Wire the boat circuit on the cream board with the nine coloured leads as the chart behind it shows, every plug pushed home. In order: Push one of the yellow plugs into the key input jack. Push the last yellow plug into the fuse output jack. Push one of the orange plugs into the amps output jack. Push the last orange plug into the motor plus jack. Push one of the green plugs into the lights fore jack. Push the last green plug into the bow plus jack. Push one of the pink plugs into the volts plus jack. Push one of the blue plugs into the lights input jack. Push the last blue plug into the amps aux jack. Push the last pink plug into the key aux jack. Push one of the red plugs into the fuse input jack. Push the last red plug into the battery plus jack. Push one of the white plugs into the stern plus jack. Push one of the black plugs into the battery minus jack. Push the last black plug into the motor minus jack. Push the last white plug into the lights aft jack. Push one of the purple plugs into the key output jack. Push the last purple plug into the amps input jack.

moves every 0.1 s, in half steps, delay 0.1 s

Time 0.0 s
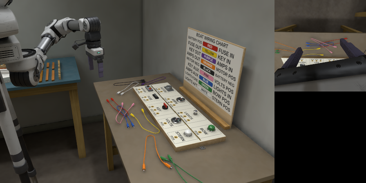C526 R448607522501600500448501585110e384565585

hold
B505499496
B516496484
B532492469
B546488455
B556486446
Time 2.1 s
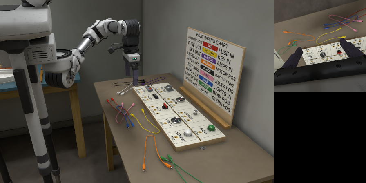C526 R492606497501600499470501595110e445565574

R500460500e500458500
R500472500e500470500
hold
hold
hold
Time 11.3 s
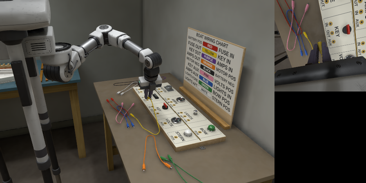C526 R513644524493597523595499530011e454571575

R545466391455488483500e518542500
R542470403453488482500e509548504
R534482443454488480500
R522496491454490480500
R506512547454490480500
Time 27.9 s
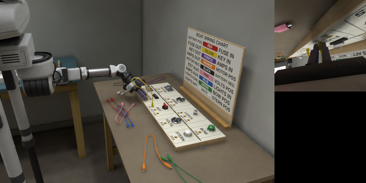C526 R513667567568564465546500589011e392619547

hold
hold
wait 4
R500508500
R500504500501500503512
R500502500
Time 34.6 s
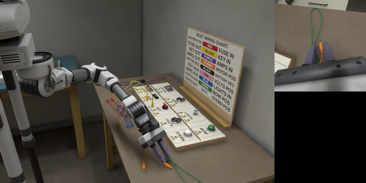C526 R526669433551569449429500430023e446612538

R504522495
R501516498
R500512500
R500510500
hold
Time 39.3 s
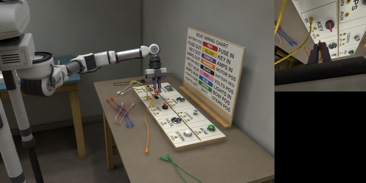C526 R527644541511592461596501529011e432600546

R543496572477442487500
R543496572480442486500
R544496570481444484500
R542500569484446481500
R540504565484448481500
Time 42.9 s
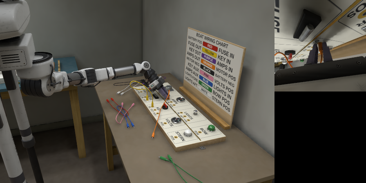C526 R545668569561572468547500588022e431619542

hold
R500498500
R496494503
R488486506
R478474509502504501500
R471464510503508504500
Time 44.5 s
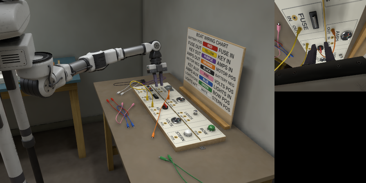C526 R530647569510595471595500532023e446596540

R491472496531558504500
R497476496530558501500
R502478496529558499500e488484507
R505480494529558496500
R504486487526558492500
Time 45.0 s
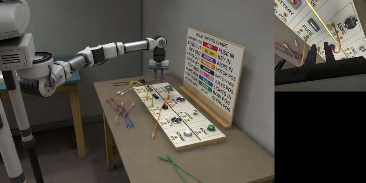C526 R529640567499600495598500481023e444588541

R500490476525558490500
R498498463523558489500
R496502454521558488500
R496506447519558484500
R495506446517558484500
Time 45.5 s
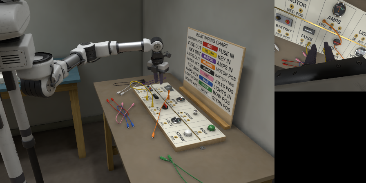C526 R529639559511598514576501435023e433586546

R495506446515558483500
R495506445511558481500
R494506444509558480500
R493504446507558481500
R493504446505558480500
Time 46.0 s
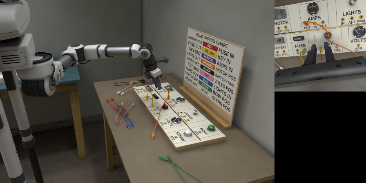C526 R528640545534593514535501406023e419590550

R493506446502558481500
R491508445500558482500
R491506445499560484500
R491506445497560483500
R491506445494560484500
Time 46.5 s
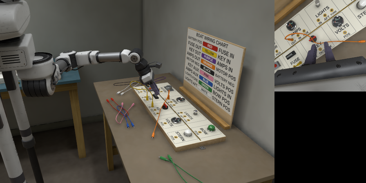C526 R526641531550586493485501401023e407599551

R491506445493558486500
R491504445493558486500
R490506447493560488500
R490506447492560489500
R490506447491560491500
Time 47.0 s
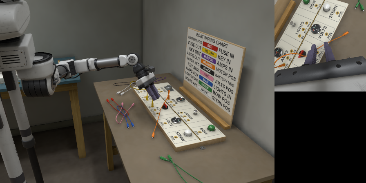C526 R523643517549579462439500421023e404610550

R488506446491560491500
R487506447492560494500
R489506448491560496500
R490504447493558497500
R490504451495554497500
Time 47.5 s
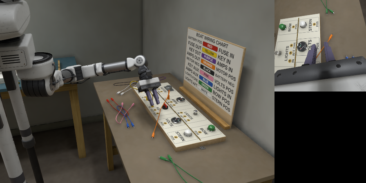C526 R520644504526573437408500462023e414617547

R493502468496536498500
hold
hold
R499500502500500500500
hold
hold
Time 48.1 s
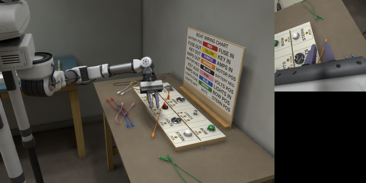C526 R519645499513571431402500482023e422618546

R496504480500522500500
R492506461497544501500
R490514451497554501500
R491526458497548501500
R492546470498536499500
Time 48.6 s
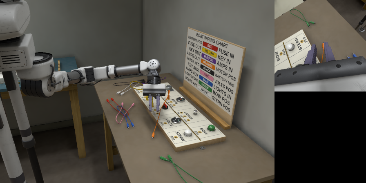C526 R517647492493570429400500509023e430617543

R496564480500522500500
R497574492500510500500
R499574497
R500558500
R500538500
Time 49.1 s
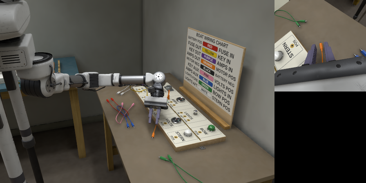C526 R516663488483569430403500523023e436623539

R500516500
hold
hold
R500506496
R500514491
R500524482500502500500
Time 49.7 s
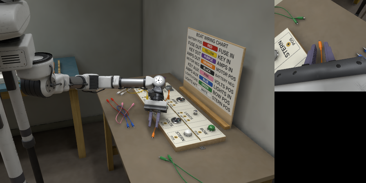C526 R516666488483570430403500523023e436625538

R501532480
R500532482
R501526489
R500518496
R500514500
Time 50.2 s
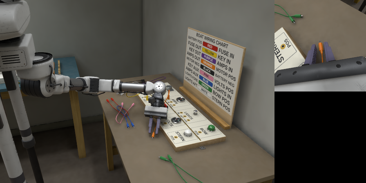C526 R516673484483570430403500524023e436629537

R499510502
R500508500
R500504500
R500504500500500500477
hold
hold
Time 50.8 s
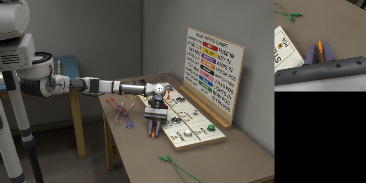C526 R516675484483570430403500524023e436630536

hold
hold
hold
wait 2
R504490502
R504472502
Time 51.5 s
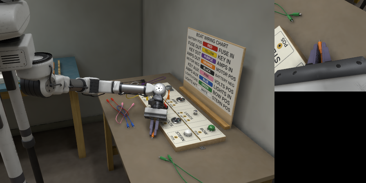C526 R516675484482569430403500524011e436630536

R502440505503502499500
R500416509507504499500
R501396512512506497500
R502392514520508496500
R505404531528510491500
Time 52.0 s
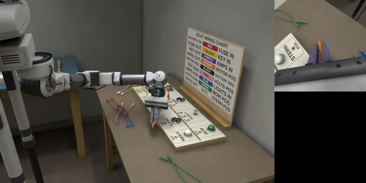C526 R517657486482574435404500527011e437621539

R508428553534512490500
R514460582535514488500
R519484604537516487500
R521496619538516485500
R523498624538514485500
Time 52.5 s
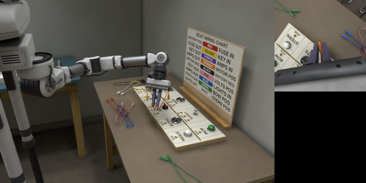C526 R520644505485591462407500538011e440603542

R524496627537514482500
R524498627537514482500
R523498628536514480500
R523498628536514480500
R523498628536514480500
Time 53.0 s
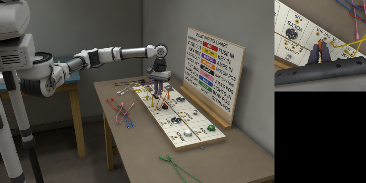C526 R526643536496600493413500549011e438593544

R524498627535514479500
R523498628534514476500
R525498629534514474500
R525498629534514474500
R526500627532514475500
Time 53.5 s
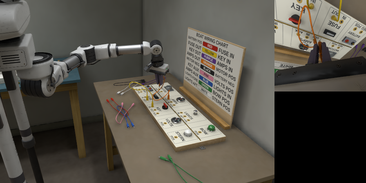C526 R532642568516596521420500560011e433590546

R523506619529514476500
R520512607526512477500
R516526583520508481500
R511542556513506486500
R506560529508504493500
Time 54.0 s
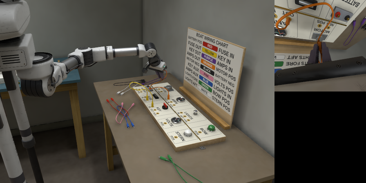C526 R537645594535585539426500567011e428593547

R504566511
R502564501
R500556500
R500540500
R500524500
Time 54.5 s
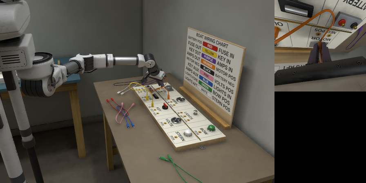C526 R537660596537584540427500569011e428601547

R501510498
hold
R500500500
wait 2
R500504500504500497500
R500506500505500494500
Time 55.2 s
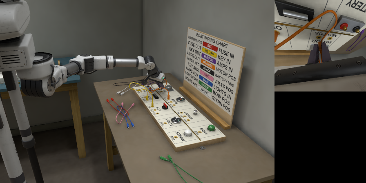C526 R537662596537584540427500569011e429602547

R501510498506500492500
R500510500505500494500
R501512498
R498512499
R498510499
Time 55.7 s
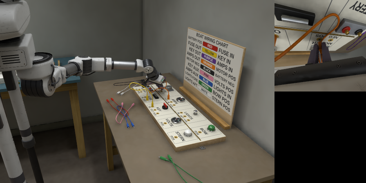C526 R538664596541580543427500569011e426604547

R498510499e501514498
R500514500499498502500
R500518500
R498522499
R498522499
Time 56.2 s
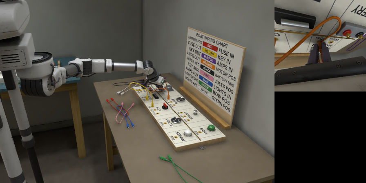C526 R537666596541580544427500568011e426606547

R498520499
R498518499496500503500
hold
hold
R500510500
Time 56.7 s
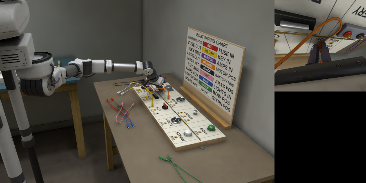C526 R537667596541580544427501568011e426607547

R500504500499500502512
R500502500
hold
hold
hold
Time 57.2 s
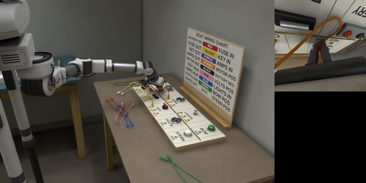C526 R537667596541580544427500568019e426607547

hold
R500498500
R497494496
R495486493
R486472487
R479458479
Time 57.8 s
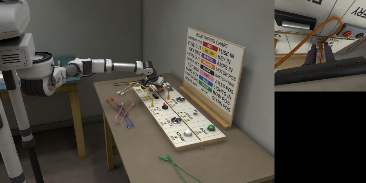C526 R537666595541580543427500568023e425606547

R470444470
R464434463
R462426460
R462422460
R471424468
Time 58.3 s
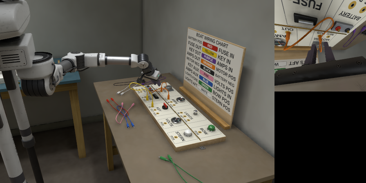C526 R529652588541580544427500568023e415598550

R482430482e480470504
R493448492
R497466496
hold
R502494501
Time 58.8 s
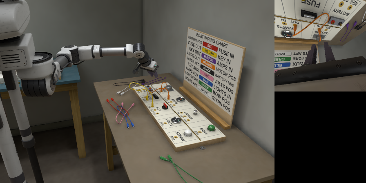C526 R525636583541580544427500568023e410591551

R502500501
hold
hold
R501500498
R505502494498502499500
R513502482495502497500
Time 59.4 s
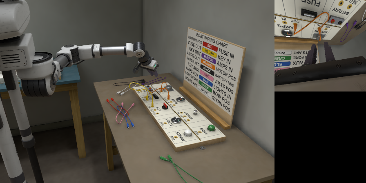C526 R525636583541580543427501568023e410591551

R522504468489504495500
R531506453486504493500
R538508438481504489500
R548508423476504486500
R553506408469506485500
